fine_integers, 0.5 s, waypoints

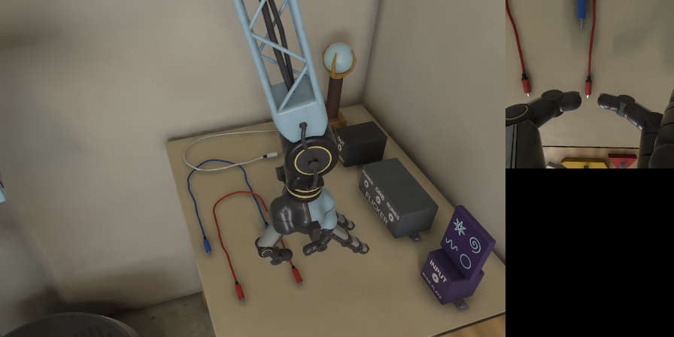R 592 -263 60, 1 0 -100, 97 -23 0, 21, tips 0 -23 158, 30 122 159, 0 21 160, -30 122 159. Base. Camera 258 -677 757, 37 65 -67, 86 -50 -1
59151,-26310,6044,24645,19479,115,2112,0,-2343,15793,3034,12246,15904,0,2100,16011,-3034,12247,15903,0,0,0

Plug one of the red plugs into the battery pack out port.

59171,-26310,347,24544,19402,194,2086,0,-2321,15793,3034,12565,15589,0,2087,16062,-3034,12566,15588,2,0,0
